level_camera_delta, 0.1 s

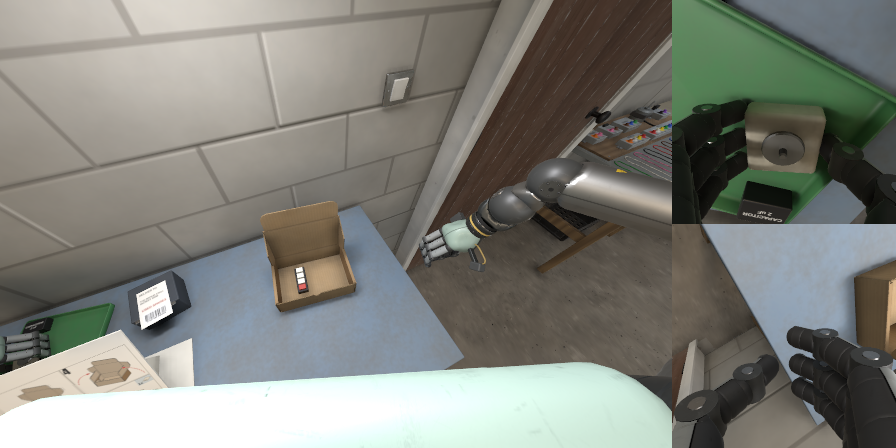R 266 547 313, -38 92 3, -92 -38 -7, 7, tips 0 -13 145, 23 12 146, 0 12 146, -23 12 146. L -816 683 82, -6 99 11, -81 1 -59, 52, tips 0 35 145, 23 -35 146, 0 -34 147, -23 -34 147. Base. Head -3 52. Camera 707, 0 79 62, 100 0 0

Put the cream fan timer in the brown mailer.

R500500500500500500501t500500500i500500500m500500500r500500500 L499489499500500501485t500491498i500507499m500506499r500506499 B500500500 E499499
